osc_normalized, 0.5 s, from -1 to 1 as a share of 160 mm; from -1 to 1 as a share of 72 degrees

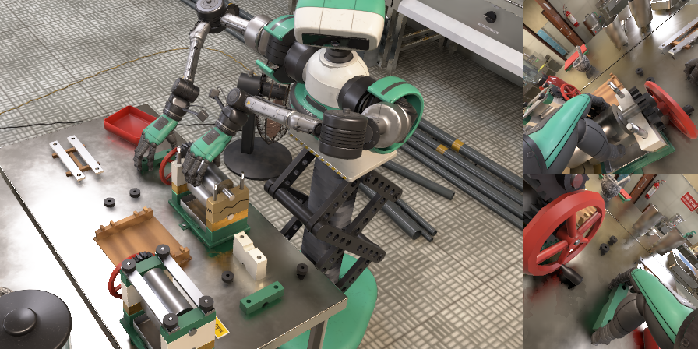R 442 -264 16, 1 0 -100, 99 12 1, 95, tips 15 -11 123, 20 85 128, 4 113 124, -13 110 120, -28 97 106. L 446 -34 129, 0 -1 -100, -100 1 0, 60, tips 15 -8 125, 21 -84 126, 4 -84 125, -12 -85 122, -27 -87 109. Base. Camera 1174 1072 1183, -50 -60 -62, -80 60 7

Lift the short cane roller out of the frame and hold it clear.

[0.000, 0.000, 0.000, 0.000, 0.000, 0.000, -1.00, 0.001, -0.085, -0.036, 0.003, 0.147, -0.042, -0.001, 0.059, -0.046, 0.004, 0.066, -0.041, 0.000, 0.069, -0.045, 0.000, 0.000, 0.000, 0.000, 0.000, 0.000, 0.37, 0.010, -0.120, -0.024, -0.003, 0.087, -0.014, 0.000, 0.050, -0.009, -0.001, 0.049, -0.001, -0.001, 0.034, -0.001, 0.000, 0.000, 0.000]
